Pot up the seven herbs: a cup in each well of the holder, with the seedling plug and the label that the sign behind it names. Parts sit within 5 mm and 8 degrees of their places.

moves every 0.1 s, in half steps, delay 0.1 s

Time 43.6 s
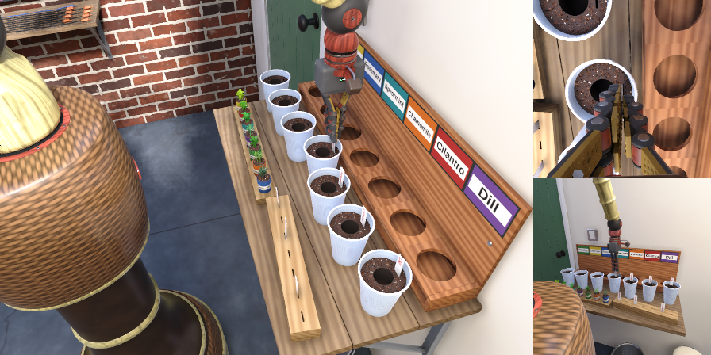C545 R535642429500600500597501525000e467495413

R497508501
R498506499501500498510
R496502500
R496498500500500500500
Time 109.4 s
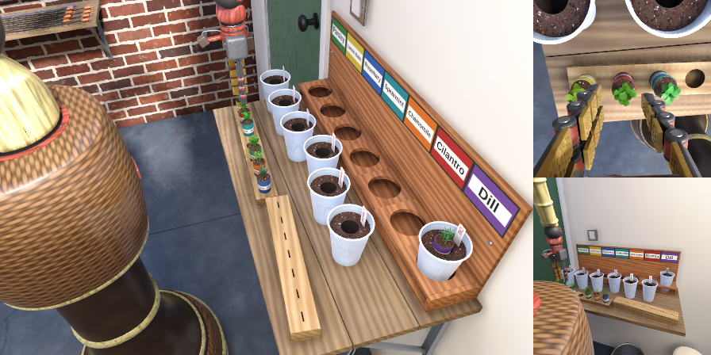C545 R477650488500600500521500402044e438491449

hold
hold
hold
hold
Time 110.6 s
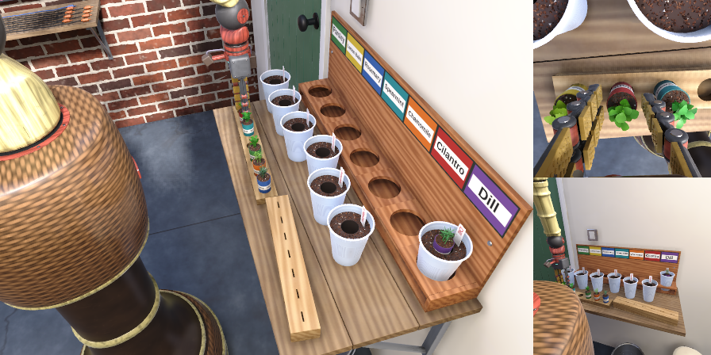C545 R478663487500600500521500402044e443501453

R499496497
R499498497500500500487
R499496497
hold
hold
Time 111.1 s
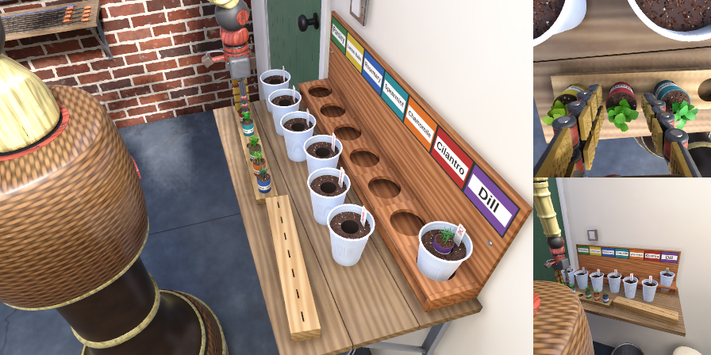C545 R478663487500600500521500402043e443501453

hold
hold
hold
hold
R499472497
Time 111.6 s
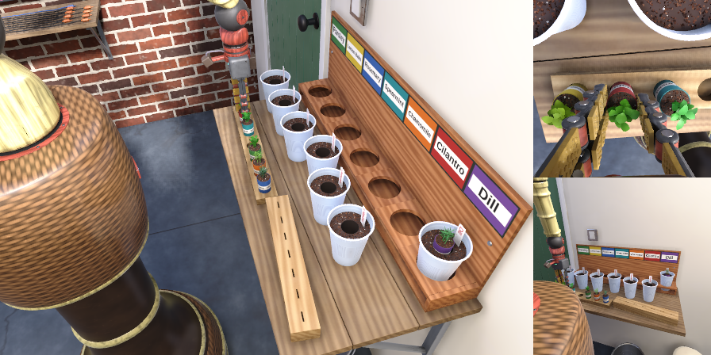C545 R478663487500600500521500402032e443501453

R500446496
R503412492
R505394484
R513388475
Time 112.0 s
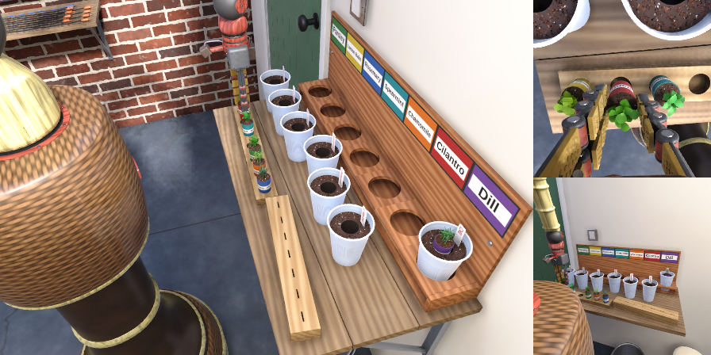C545 R478650486500600500521500402032e438489447

R519400462
R530432438
R542462415499498502500
R553482398
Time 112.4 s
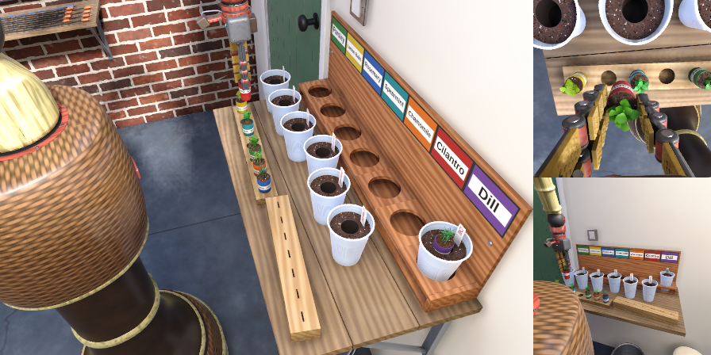C545 R483633476500600500521500402032e436479435

R556486393
R553490391
R552490393
R552490393
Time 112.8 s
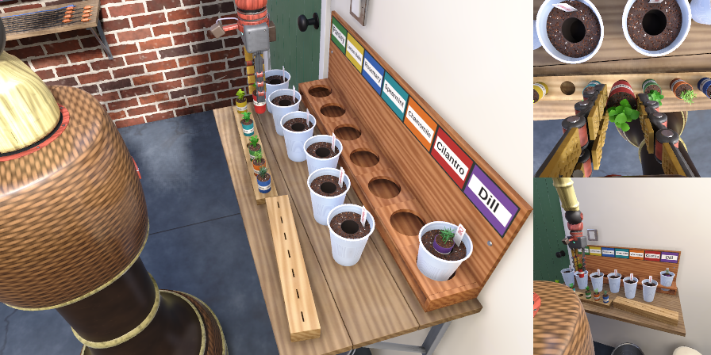C545 R494631455499600501522501402032e441477423

R553490391498498499500
R554490392
R554490392
R554490392
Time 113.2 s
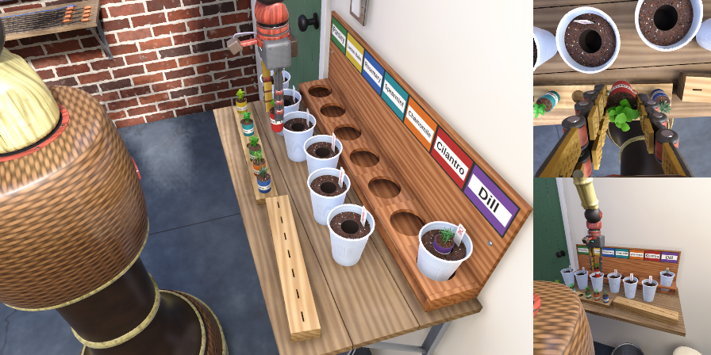C545 R505629433499600501523501403032e446477411

R553492394
R552492393
R552494393498498499500
R552494393
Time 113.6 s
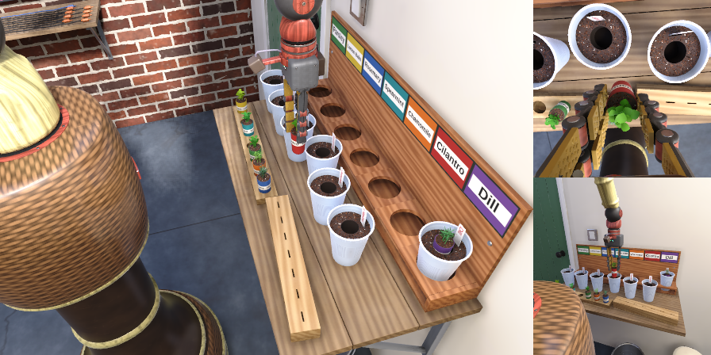C545 R516628410499600501523501403032e452478399

R552496396
R552498396497500498500
R549500396
R550502399
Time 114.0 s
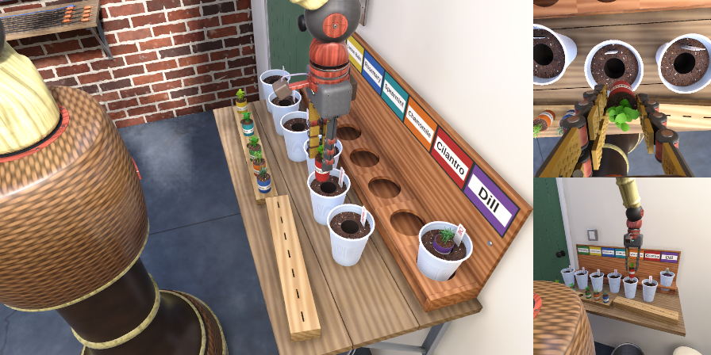C545 R527628388499600501524501403032e458482388

R545510408498498499500
R530522434
R517528461
R506518487
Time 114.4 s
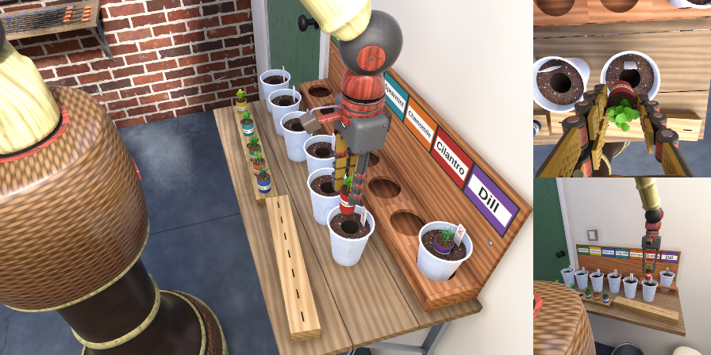C545 R536632371499600501524501403032e463489381

hold
R494496501
R496496500
hold
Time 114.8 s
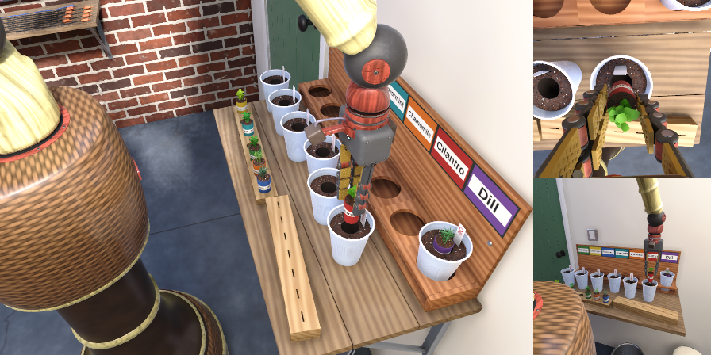C545 R536634370500600500525500403032e464489380

hold
R499514502
R498528503
R496542502
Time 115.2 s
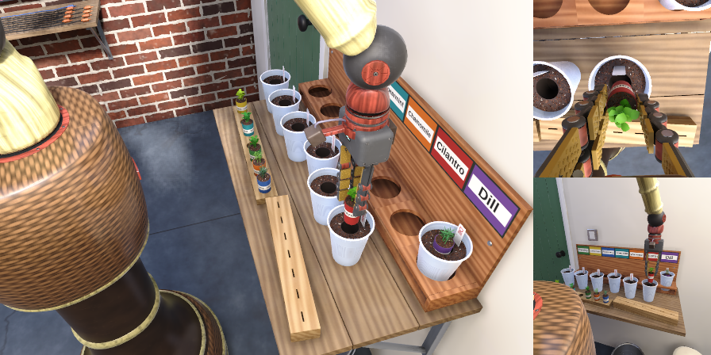C545 R537636370500600500524500403032e465492380

R497542501
R496544500
R497536501
R494530501
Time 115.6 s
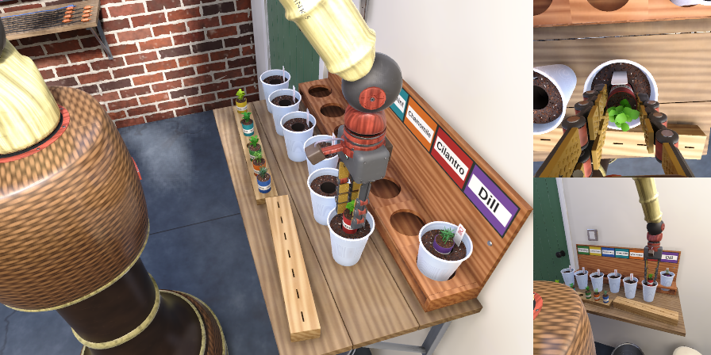C545 R537646370499600500524500403032e469498380

R497520501499500497507
R497508501
R497500501500500500500
hold
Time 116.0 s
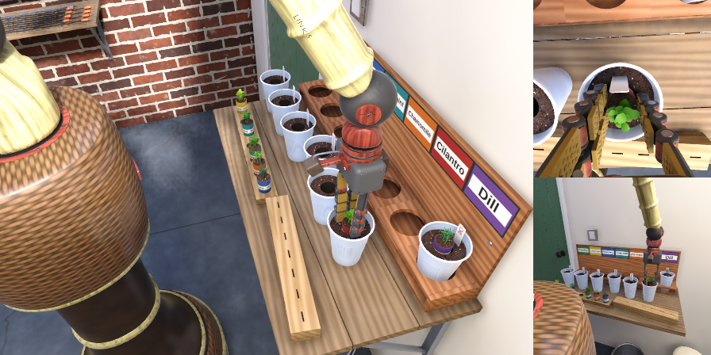C545 R537650370500600500524500403032e470500380

hold
hold
hold
hold
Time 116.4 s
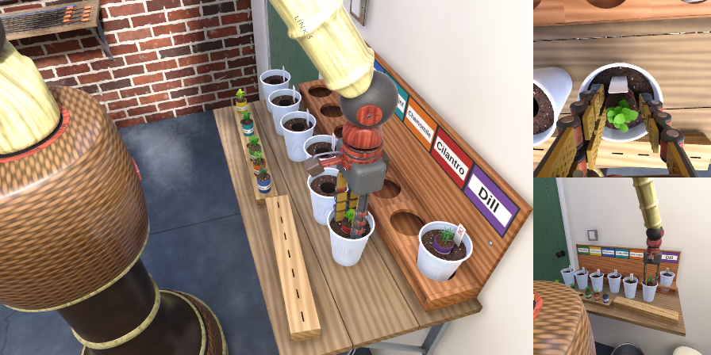C545 R537650370500600500524500403039e470500380

hold
hold
R494496501
R493494503
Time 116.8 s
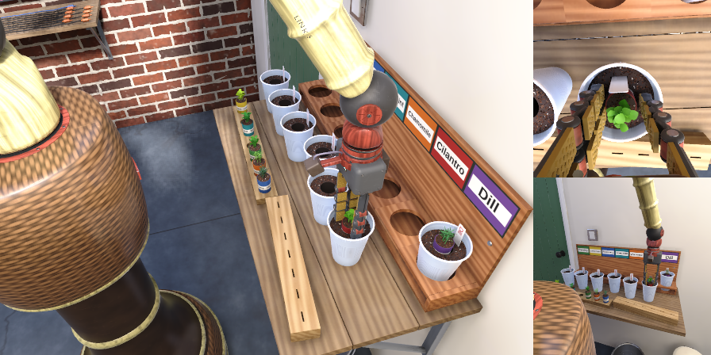C545 R536650370500600500524500403039e470500380

hold
hold
R497498501
R497496501
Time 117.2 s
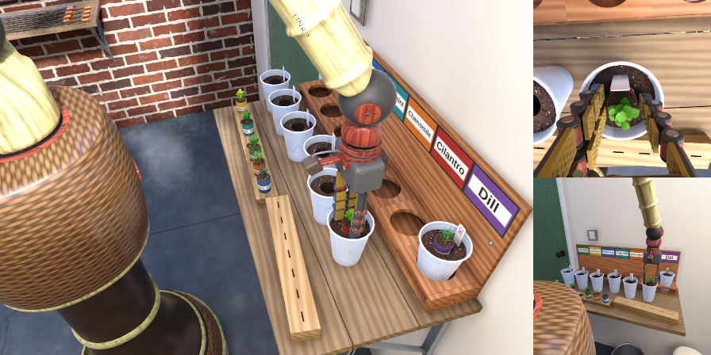C545 R536650370500600500524500403039e470500380

R497480501502496497500
R497466501503494492500
R497468501503488488500
R497480501506482483540
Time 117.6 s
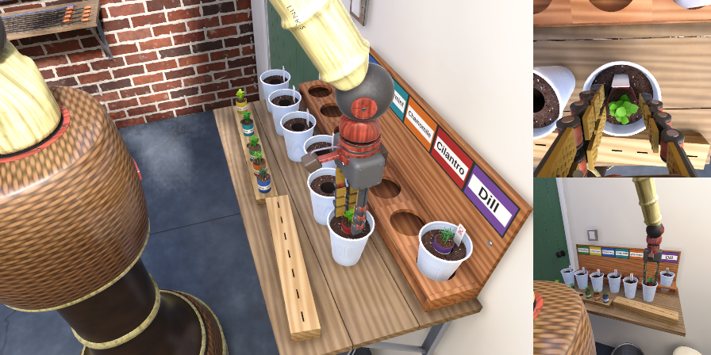C545 R536646370505600502529500404039e467495379

R497488501509478482540
R499490502510478480540
R499488502508480479540
R497488501507480481540
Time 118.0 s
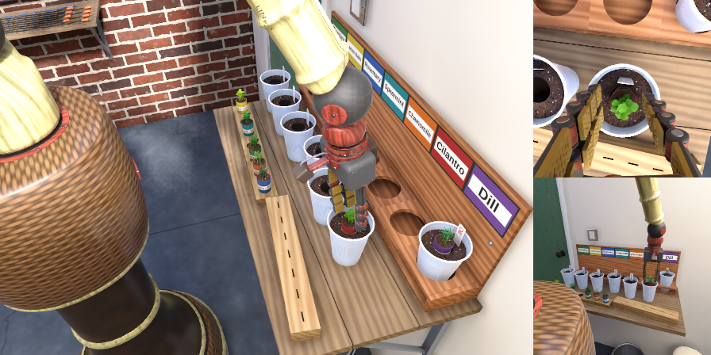C545 R537644370518598510544501410053e462493376

R497490501505486489540
R497494501500496496536
hold
R497498501500500500500
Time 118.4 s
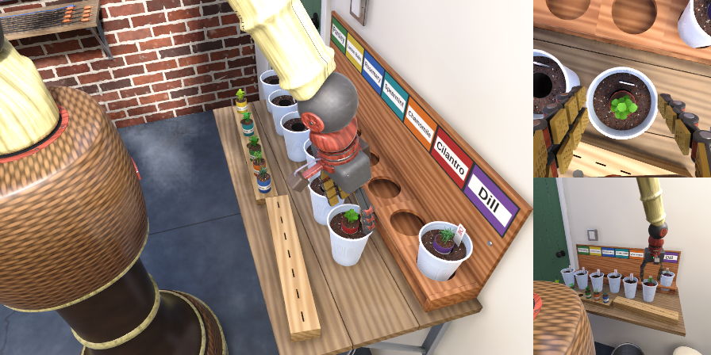C545 R537643370523597512548500413088e460492375

hold
hold
hold
hold
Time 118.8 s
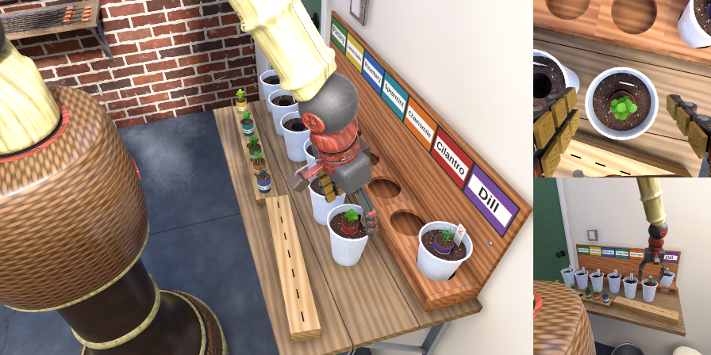C545 R536643370522597513549500413098e460492375

hold
R498518503
R498536503
R496542502
R497532501
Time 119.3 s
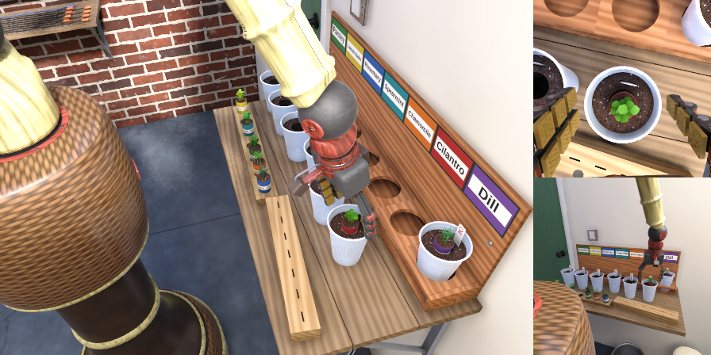C545 R537648371522597513549500413098e462497375

R496518500
hold
hold
R496496502500500500487
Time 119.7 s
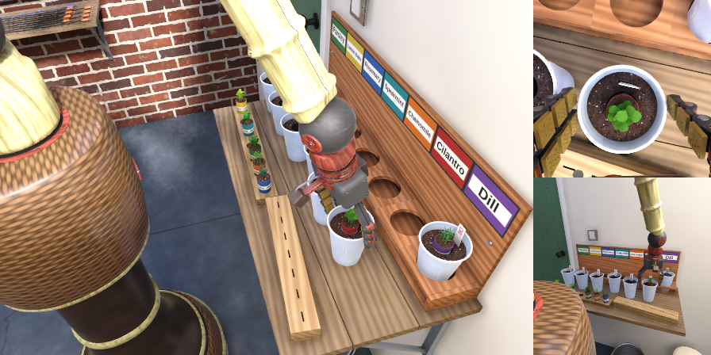C545 R537652371522597513549500413098e463499375

hold
R497496501
hold
hold
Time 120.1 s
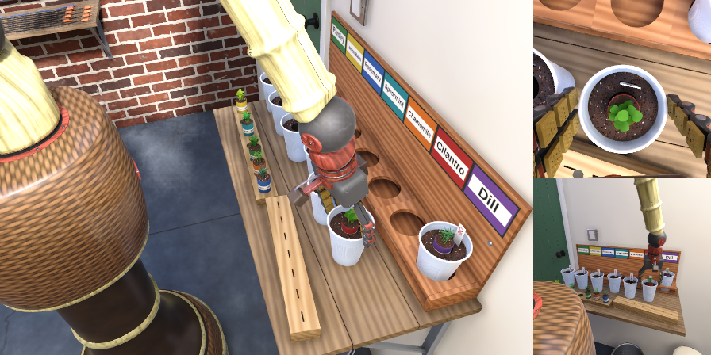C545 R537652371522597513549500413088e463499375

hold
hold
R497496501500500500496
hold
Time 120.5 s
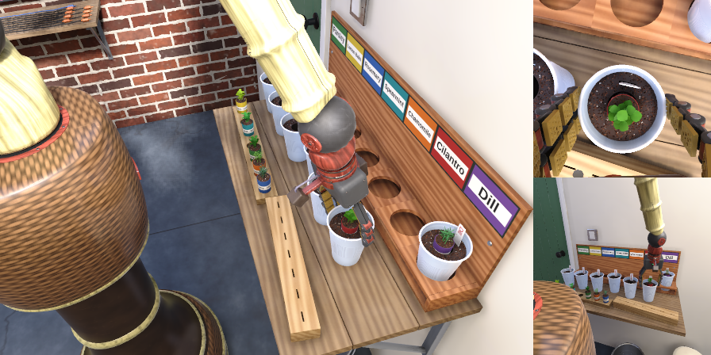C545 R536652371522597513549500413088e463499375

hold
hold
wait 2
R499480502
R502460501
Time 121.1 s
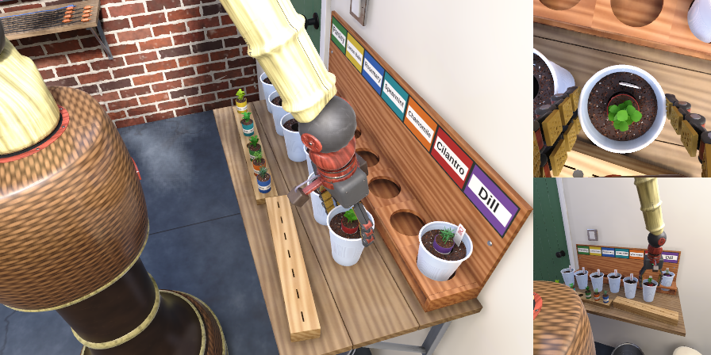C545 R537651371522597513549500413088e463498375

R517438506
R532428513
R549434519
R560450524
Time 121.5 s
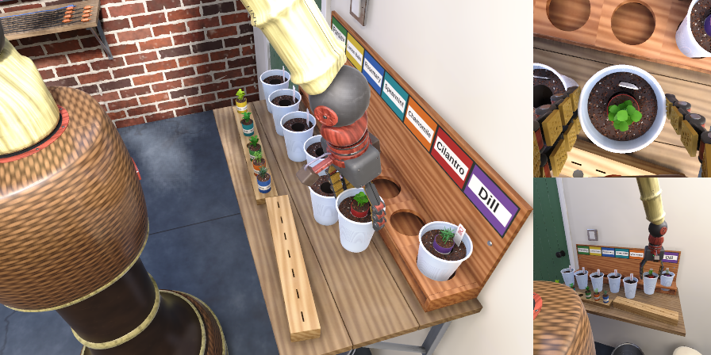C545 R543638373522597513549500413088e462492377

R572474529
R579492529
R574504528
R568502527
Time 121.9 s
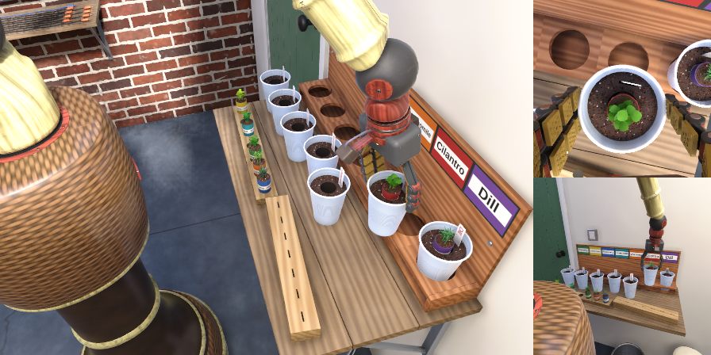C545 R560637378521597512549501413088e469498380

R550500522
R534496514
R513496506
hold
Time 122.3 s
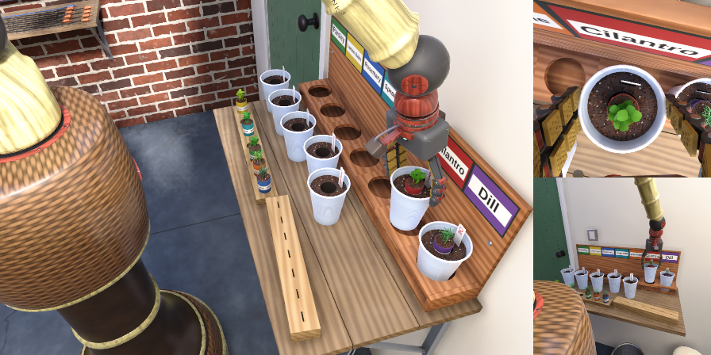C545 R569637382522597512549500413088e473502382

hold
hold
R505512503
R511530505
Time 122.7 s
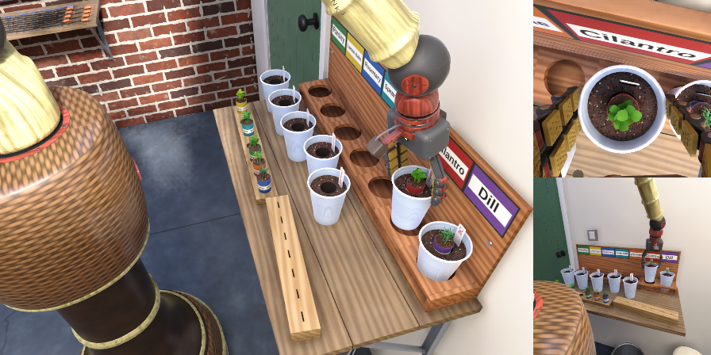C545 R569638382522597513549500413088e474503382

R508544503
R502544501
R494536501
R494524501499500497510
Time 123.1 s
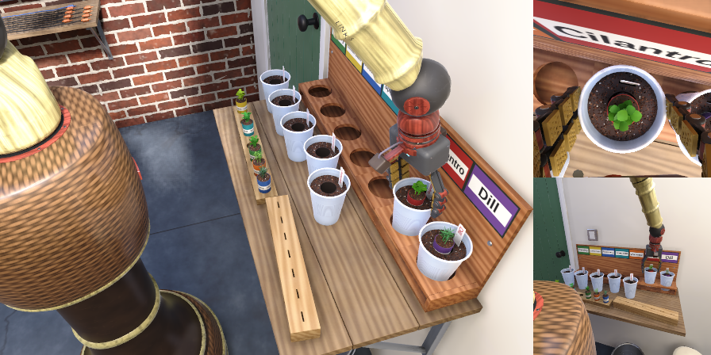C545 R571649382522597513549500413088e478510382

R496508500499500497504
R494502501
hold
hold
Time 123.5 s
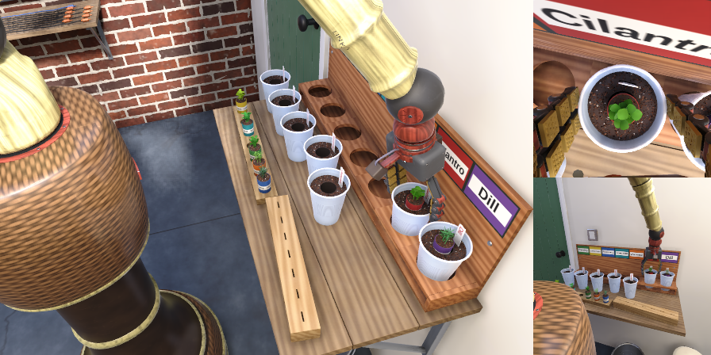C545 R570650382523597512549500413092e478511382

hold
hold
hold
hold
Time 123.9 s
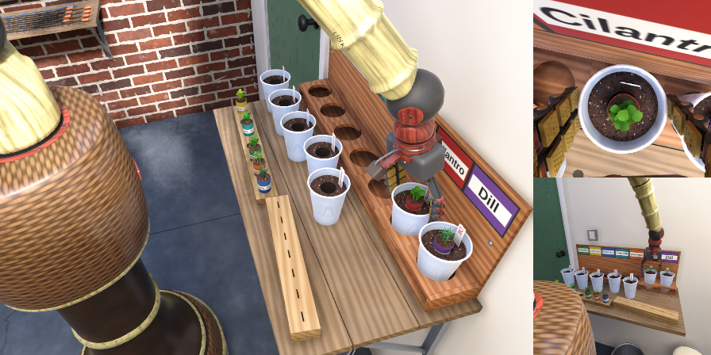C545 R570650382523597512549500413092e478512382

hold
hold
hold
R497474501
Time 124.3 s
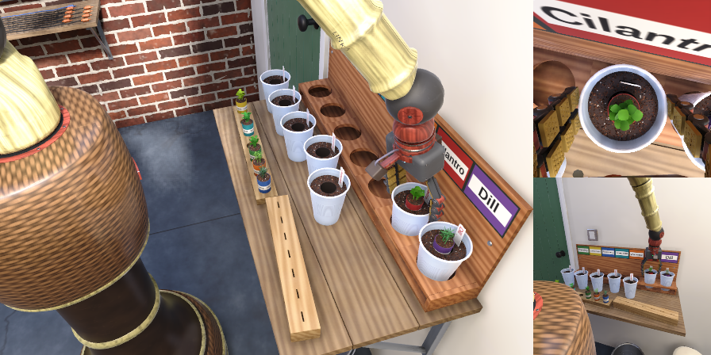C545 R570650382523597512549500413092e478512382

R497450501
R493424503500500500500
R483418508
R463436521499504502500
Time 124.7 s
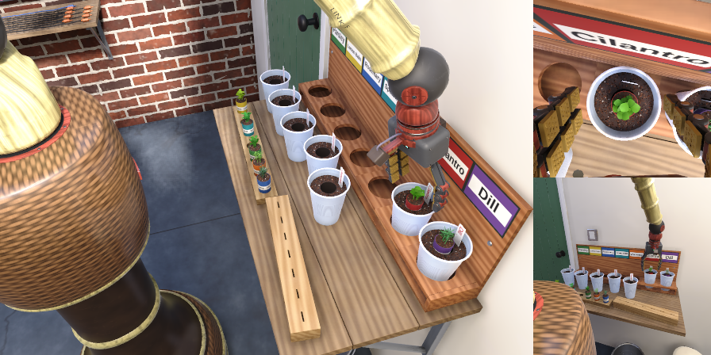C545 R569638383523597512549500413092e473502383

R439466537498506506500
R417490549497508508500
R408498555497508508460
R401502558496510510460
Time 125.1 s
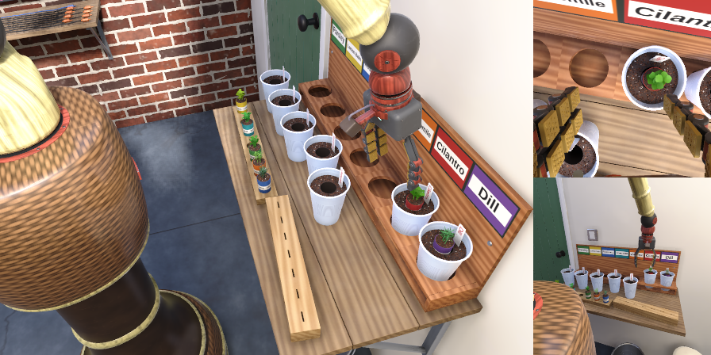C545 R554634392520598510544500410092e466492389

R401504555498510511460
R402504556498510511500
R402504556498510511460
R405508556496510510460
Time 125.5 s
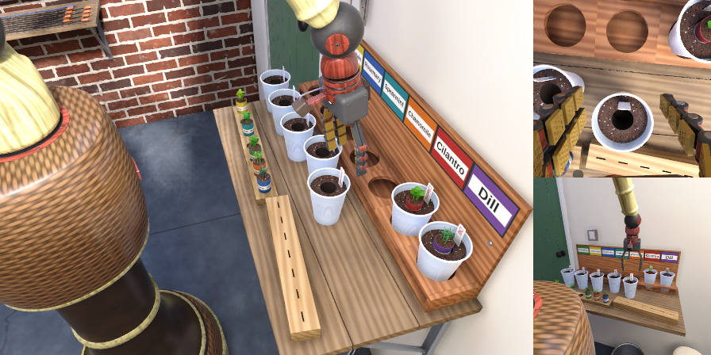C545 R534635404514599506537501407076e458485396

R403516555496508510500
R405524556498508511500
R405530556498510511500
R406532554497510508500
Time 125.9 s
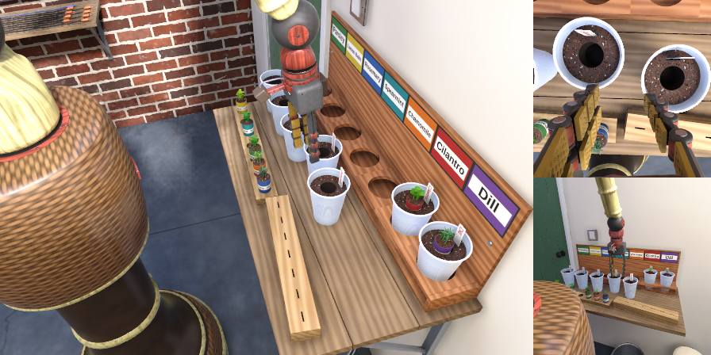C545 R514641416508600503530500405044e454483405

R407530552497510508500
R408528551499510509500
R417526549499508509500
R436522537498506506500
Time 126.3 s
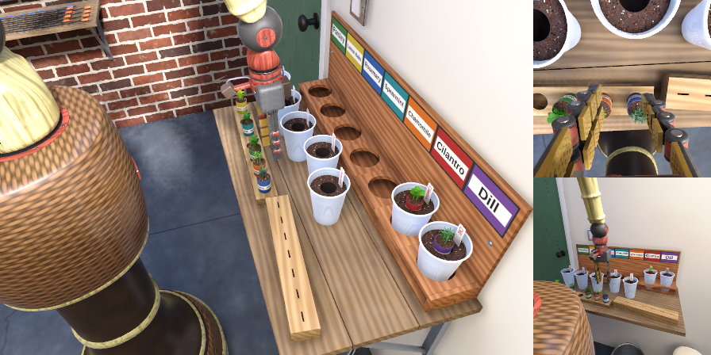C545 R495647427502600500523500403044e450484414

R456514524500504504500
R476504511
hold
hold
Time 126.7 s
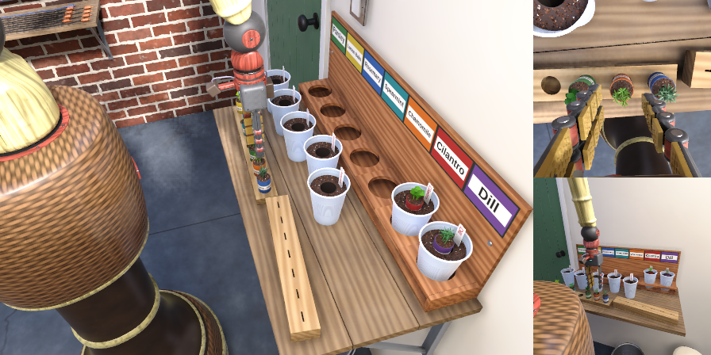C545 R489650431501600500521499402044e449485417

hold
R499498497
hold
R499498497
R499498497
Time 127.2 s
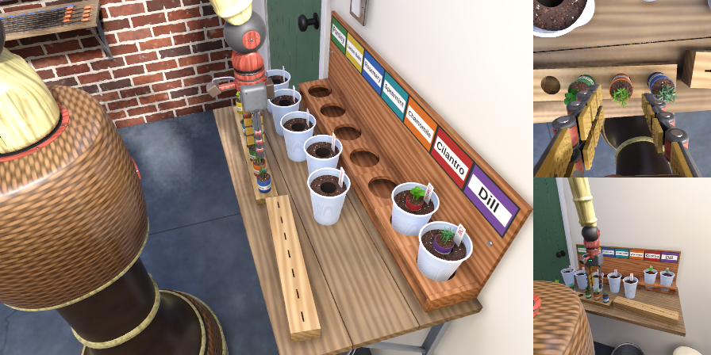C545 R490650431500600500521500402044e450485416

R499498497
hold
hold
R498514499
R497534501
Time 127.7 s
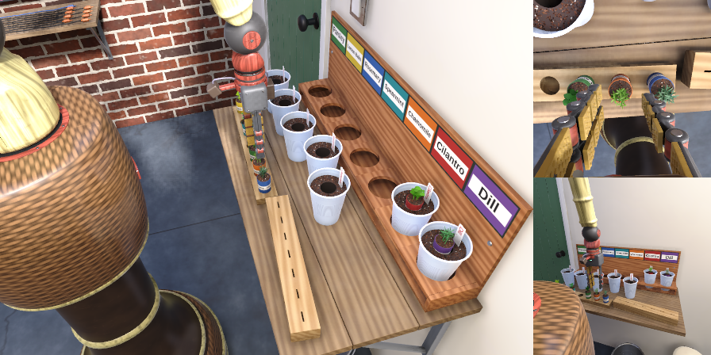C545 R490651430500600500521500402044e450486417

R497546501
R498548499
R498540499500502500500
R497528498
